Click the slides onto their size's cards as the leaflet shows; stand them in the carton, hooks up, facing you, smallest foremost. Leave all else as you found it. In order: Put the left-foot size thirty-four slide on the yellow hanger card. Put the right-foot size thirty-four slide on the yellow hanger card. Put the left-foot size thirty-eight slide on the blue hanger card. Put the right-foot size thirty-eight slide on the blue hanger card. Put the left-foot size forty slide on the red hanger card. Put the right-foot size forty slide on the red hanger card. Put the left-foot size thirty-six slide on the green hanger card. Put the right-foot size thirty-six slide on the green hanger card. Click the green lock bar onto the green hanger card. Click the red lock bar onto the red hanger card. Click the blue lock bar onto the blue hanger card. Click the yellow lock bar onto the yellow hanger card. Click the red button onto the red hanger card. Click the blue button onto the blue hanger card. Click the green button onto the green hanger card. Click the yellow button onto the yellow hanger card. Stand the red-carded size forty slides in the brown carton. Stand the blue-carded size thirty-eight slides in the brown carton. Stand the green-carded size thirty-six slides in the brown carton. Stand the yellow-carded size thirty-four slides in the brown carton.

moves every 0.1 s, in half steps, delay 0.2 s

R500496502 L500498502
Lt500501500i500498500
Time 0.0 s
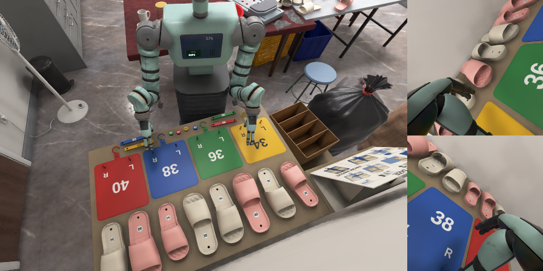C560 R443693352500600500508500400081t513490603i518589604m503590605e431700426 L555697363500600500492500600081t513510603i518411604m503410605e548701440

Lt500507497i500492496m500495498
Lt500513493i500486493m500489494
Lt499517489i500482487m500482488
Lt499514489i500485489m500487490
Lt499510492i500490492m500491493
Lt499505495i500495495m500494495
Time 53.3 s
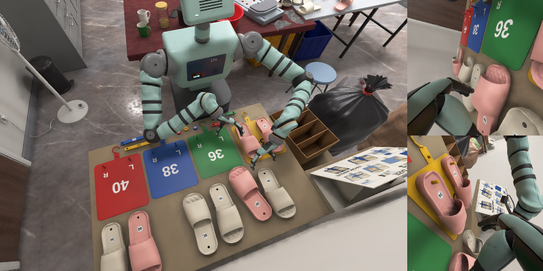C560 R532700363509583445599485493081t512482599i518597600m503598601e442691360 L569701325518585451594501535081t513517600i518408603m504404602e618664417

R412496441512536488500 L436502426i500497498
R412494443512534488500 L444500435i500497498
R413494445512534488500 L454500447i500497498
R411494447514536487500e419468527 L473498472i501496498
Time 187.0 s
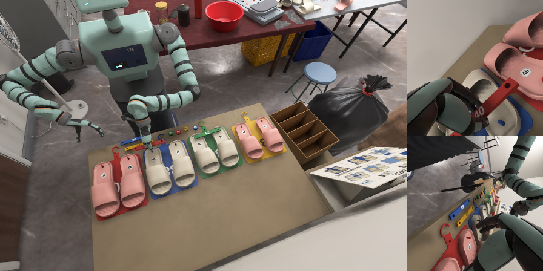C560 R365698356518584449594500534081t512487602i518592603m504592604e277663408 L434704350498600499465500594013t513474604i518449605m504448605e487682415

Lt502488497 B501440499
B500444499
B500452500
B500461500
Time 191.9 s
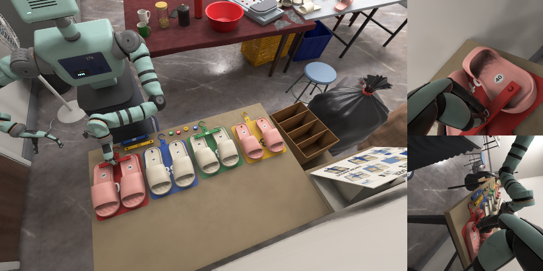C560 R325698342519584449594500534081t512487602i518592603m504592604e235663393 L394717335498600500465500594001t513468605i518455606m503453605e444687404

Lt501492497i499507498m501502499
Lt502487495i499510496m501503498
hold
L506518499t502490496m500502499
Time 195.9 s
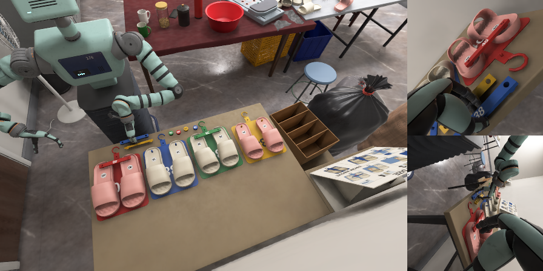C560 R325698342519584449594500534081t512487602i518592603m504592604e235663393 L409725371501600500464500593014t513475604i518449605m504449605e463696431

L544420486e529460483
L577454476500502500500
L598478468
L603490465498502500500
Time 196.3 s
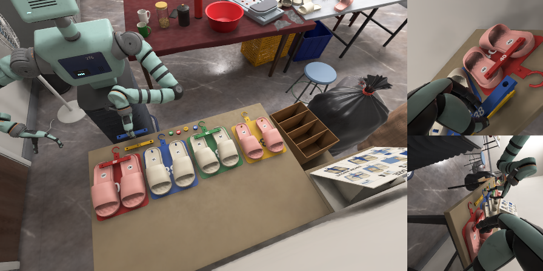C560 R325698342519584449594500534081t512487602i518592603m504592604e235663393 L414707369500600500464500593013t513475604i518449605m504449605e466691426

L603496465498504500500
L602498467
L590512472
L571532477498502498500
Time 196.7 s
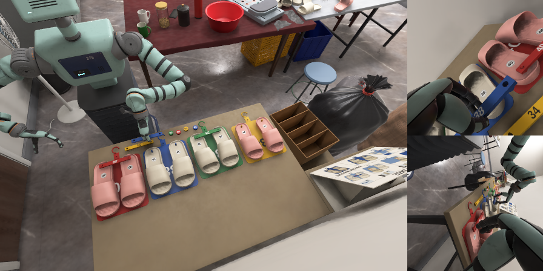C560 R325698342519584449594500534081t512487602i518592603m504592604e235663393 L436705361500600500466499594013t513475604i518449605m504449605e476685436

L544542486
L518538497
L502526502500500500500
hold
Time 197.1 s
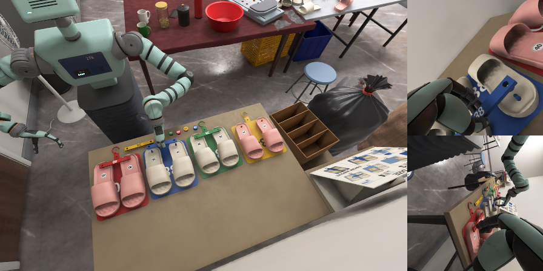C560 R325698342518584449594500534081t512487602i518592603m504592604e235663393 L452711356500600500467500595013t513475604i518449605m504449605e478684442

hold
hold
L498498502
hold
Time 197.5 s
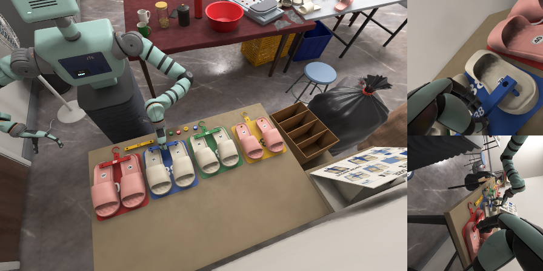C560 R325698342518584449594500534081t512487602i518592603m504592604e235663393 L452715356500600500467500595013t513475604i518449605m504449605e477686443

L498498502
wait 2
L498498502
L498502502501498496500
L499508504501498492500
L498514502501500494500
L500514502
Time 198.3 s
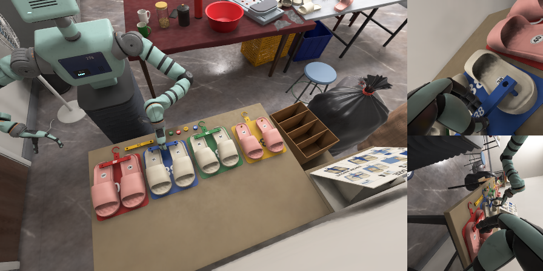C560 R325698342518584449594500534081t512487602i518592603m504592604e235663393 L452715356501600501467500594013t513475604i518449605m504449605e477686443

L500508502
hold
hold
hold
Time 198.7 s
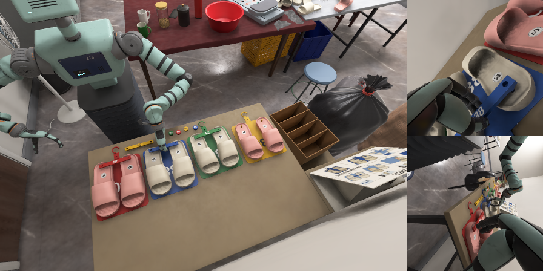C560 R325698342518584449594500534081t512487602i518592603m504592604e235663393 L452718356504600501467500594013t513475604i518449605m504449605e476687443

hold
hold
L500496502
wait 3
L500504502t501494499i500504499m500503499
L500508502t500499500i500501500m500501500
L501504504t500501500i500499500m500499500
L501500506t500501500i500498500m500498500
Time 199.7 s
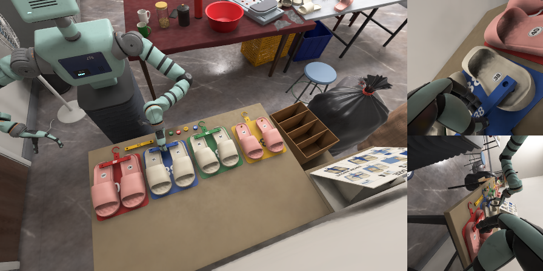C560 R325698342518584449594500534081t512487602i518592603m504592604e235663393 L452719356504600501467500594014t513475604i518449605m504449605e476688443

Lt500502500i500498500m500497500
L498496502t500503500i500497500m500497500
L498484502i500497500m500497500
L500474502t500495500i500504500m500503500
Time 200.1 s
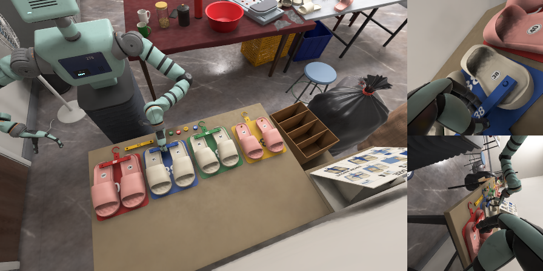C560 R325698342518584449594500534081t512487602i518592603m504592604e235663393 L452720356504600501467500594018t513477605i518447606m504447605e476688444

L500478502t500493500m500505500
L500488502i500506500
L500494502t500494500i500506500m500505500
Lt500495500i500506500m500505500
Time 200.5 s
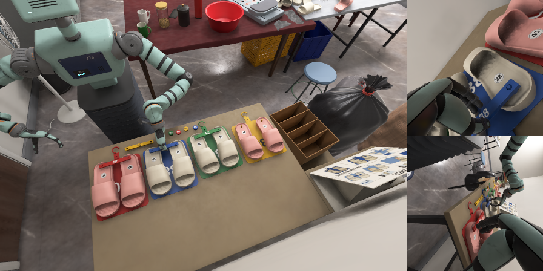C560 R325698342518584449594500534081t512487602i518592603m504592604e235663393 L452716356504600501467500594015t513476605i518448606m504447605e477687443

Lt500495500i500507500m500505500
L500500502t500495500m500505500
L500514502t500494500m500505500
L500528502t500498499i499503499m500501499
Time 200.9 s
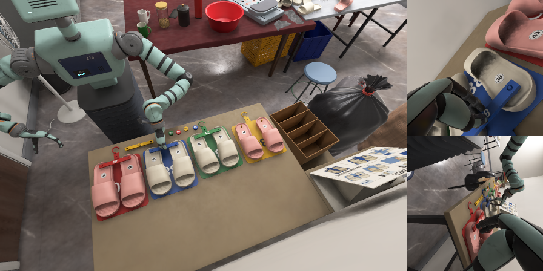C560 R325698342518584449594500534081t512487602i518592603m504592604e235663393 L452716356504600501467500594003t513469605i518455606m504453605e477686443

L500524502t500493497i499505498m500502499
L500524502t501492497i499506498m500501499
hold
hold
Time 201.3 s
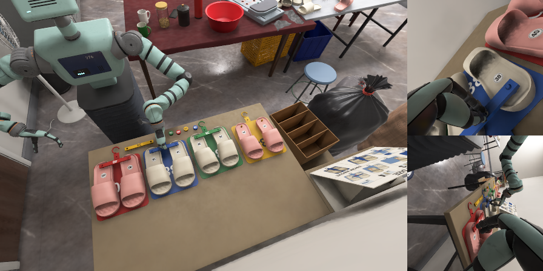C560 R325698342519584449594500534081t512487602i518592603m504592604e235663393 L452717356504600500467502594000t512468605i518458606m504457605e476687443

L503490504
L499460504502500500500
L476438504t501499499i500499500m500496500
L447442512500500502500t501509500i501488501m500489500
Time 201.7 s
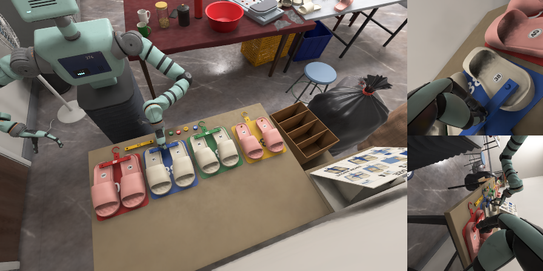C560 R325698342519584449594500534081t512487602i518592603m504592604e235663393 L452717356504600501467500594000t512466604i517459605m504458604e476687443

L422470516t501516500i501485500m500483501
L404500517499500504500t500515500i500482500m500485501
L399514516499500504500
L403518513499500504500t500505500m500496500
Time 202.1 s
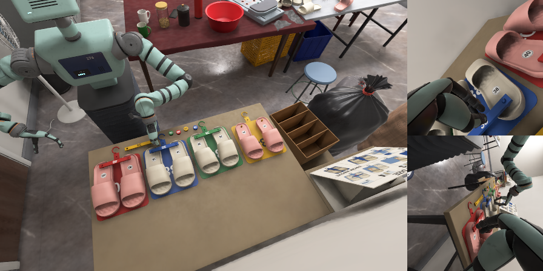C560 R325698342518584449594500534081t512487602i518592603m504592604e235663393 L442707358503600501466500594009t513472604i518452606m504449605e475685437

L421526512
L443532510500500502500
L471520507500500502500
hold
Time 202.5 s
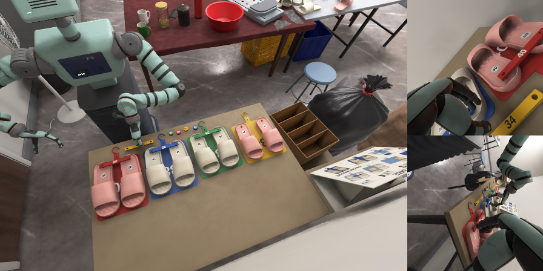C560 R325698342518584449594500534081t512487602i518592603m504592604e235663393 L421712360501600500466501594030t513482604i518439606m504439605e466693430

L501500504
hold
L501502504
L501524506
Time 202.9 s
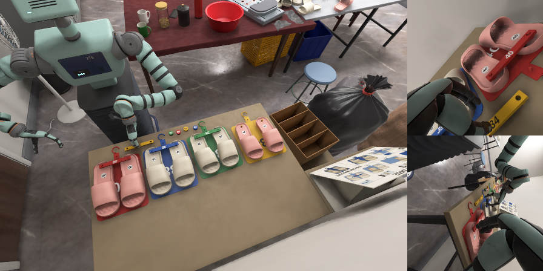C560 R325698342519584449594500534081t512487602i518592603m504592604e235663393 L417715361500600500466500594031t513483604i518439606m504439605e463695429

L504548509
L504548509
L501536506t500497500i500505500m500503500
L502520502t500495500i500507500m500505500
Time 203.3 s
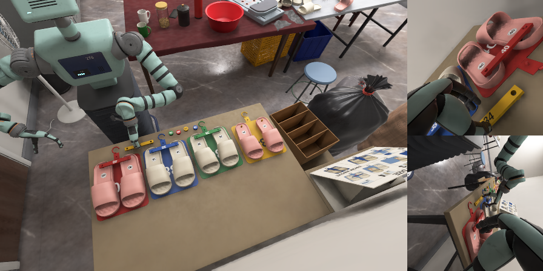C560 R325698342519584449594500534081t512487602i518592603m504592604e235663393 L417721362500600500466500594031t513483604i518439606m504439605e463697432

L502508502t500495500m500505500
Lt500495500i500507499m500505500
Lt500496500i500508499m500505500
Lt500496500m500505500
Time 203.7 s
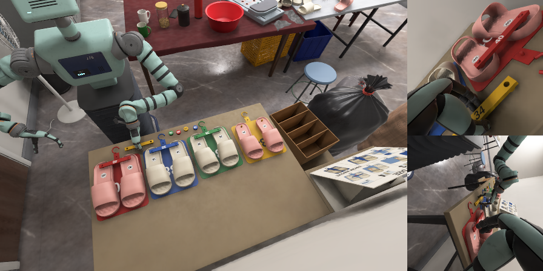C560 R325698342519584449594500534081t512487602i518592603m504592604e235663393 L418726362500600500466500594023t513479604i518443606m504443605e463698435

Lt500496500i500506500m500505500
Lt500501500i500500499m500505500
Lt500497499i500503499m500501499
Lt501492498i500506498m500501499
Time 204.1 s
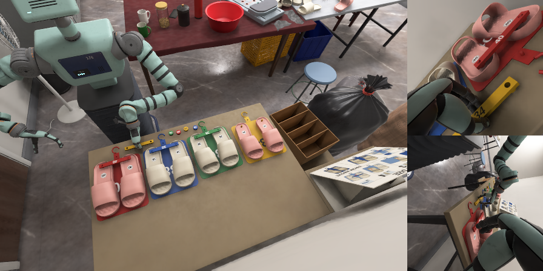C560 R325698342519584449594500534081t512487602i518592603m504592604e235663393 L418726362500600500466500594015t513476605i518449606m504448606e463698435

Lt501486496i499508497m500502498
L500494502
L500468502i499508497m500504498
L502434502m500504499
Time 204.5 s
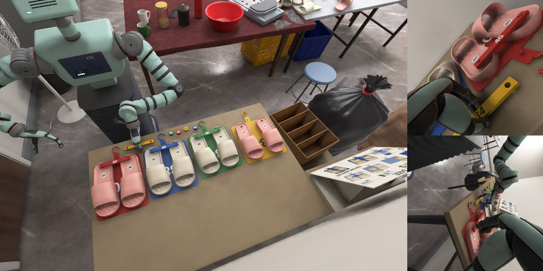C560 R325698342519584449594500534081t512487602i518592603m504592604e235663393 L418726362500600500466500594014t513476604i518450605m504449605e463698435

L513412504
L527408505
L560432505
L591464508
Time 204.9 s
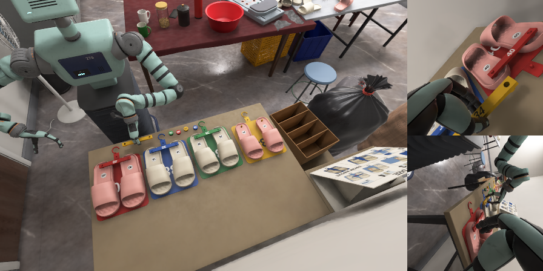C560 R325698342519584449594500534081t512487602i518592603m504592604e235663393 L419712363500600500466500594013t513475604i517450605m503449605e464696431

L606486511500500502500
L610494511
L610496511500502500500
L608498511
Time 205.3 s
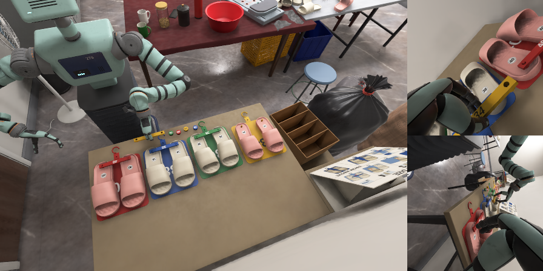C560 R325698342519584449594500534081t512487602i518592603m504592604e235663393 L439705364499600500466500594013t513475604i517450605m503449605e474689439

L605498509
L607498509498500500500e515484552
L608498511
L604498512
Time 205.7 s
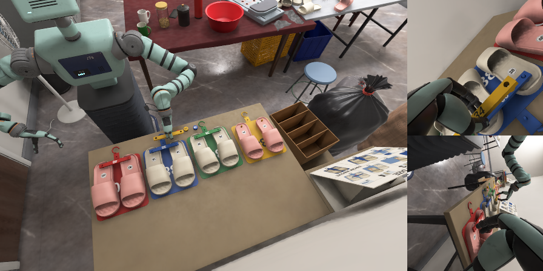C560 R325698342519584449594500534081t512487602i518592603m504592604e235663393 L463705366499600500468499595013t513475604i517450605m503449605e482682453

L591498510500502498500
L576498507
L543496504
L513498504
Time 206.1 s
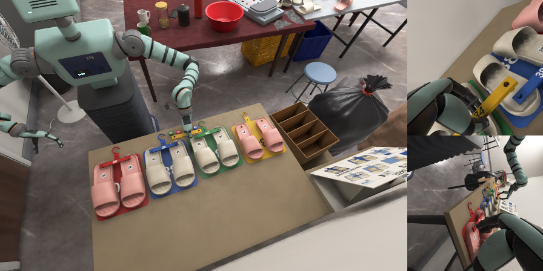C560 R325698342519584449594500534081t512487602i518592603m504592604e235663393 L484705368498600500469500595013t513475604i517450605m503449605e484678462

hold
hold
hold
hold
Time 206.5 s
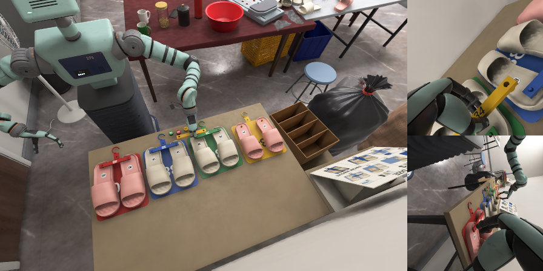C560 R325698342518584449594500534081t512487602i518592603m504592604e235663393 L488705368499600500469500595013t513475604i517450605m503449605e484677463

hold
L498496500
hold
L498498502
L498498502
hold
B500502500
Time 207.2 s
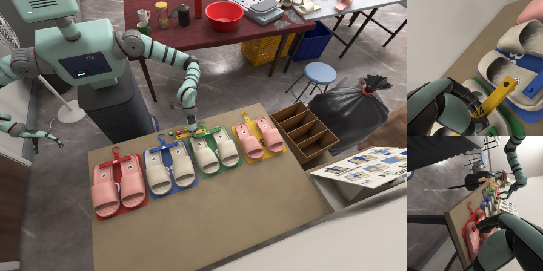C560 R325698342518584449594500534081t512487602i518592603m504592604e235663393 L488705368499600500469500595013t513475604i517450605m503449605e484677463

B500510500
B500520500
B500531500
B501540500
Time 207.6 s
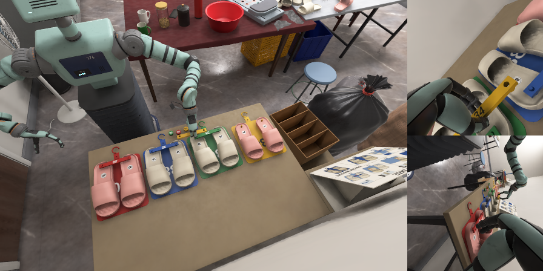C560 R327698342519584449594499534081t512487602i518592603m504592604e237663394 L489705369499600500469500595013t513475604i517450605m503449605e486677463

B501549499
B500555499
B500560500
B501564500
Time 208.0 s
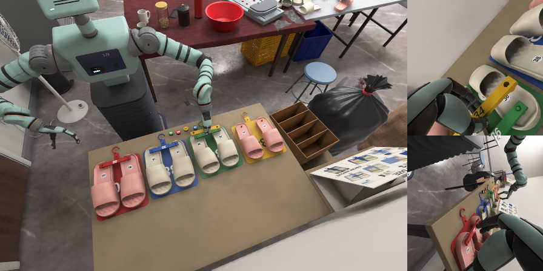C560 R346698349518584449594500534081t512487602i518592603m504592604e253663399 L508705375499600500469500595013t513475604i517450605m503449605e502678469

B501566500
B501566500
B501564499
B500559499
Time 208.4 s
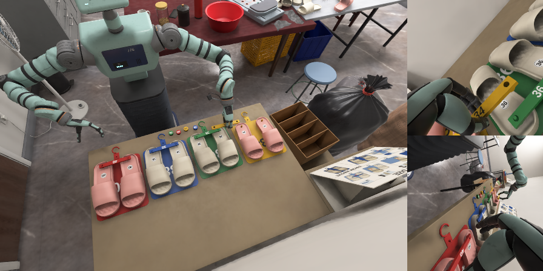C560 R373698358518584449594500534081t512487602i518592603m504592604e279663408 L535705384499600500469500595013t513475604i517450605m503449605e529677477

B500554500
B501547500
B501538500
L494496499500500500500 B500529500
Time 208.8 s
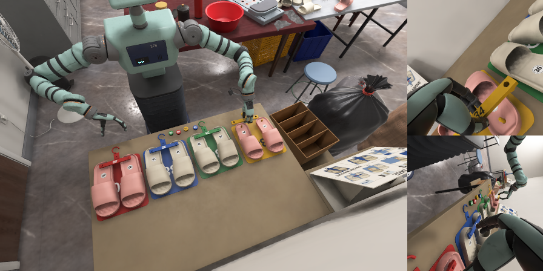C560 R397698366518584449594500534081t512487602i518592603m504592604e304663417 L560706392498600499469500595013t513475604i517450605m503449605e554677485

L494494499 B500519500
B500508500
hold
hold
